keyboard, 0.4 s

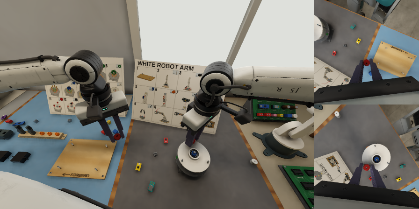R 131 397 228, 0 100 0, -77 0 -64, 31. L -145 378 231, 5 100 -5, -89 2 -46, 24. Base. Head 18 44. Camera 492, 0 69 72, 100 0 0

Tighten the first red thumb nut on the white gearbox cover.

R> e42 x28 L> d13 r1 s3 x23
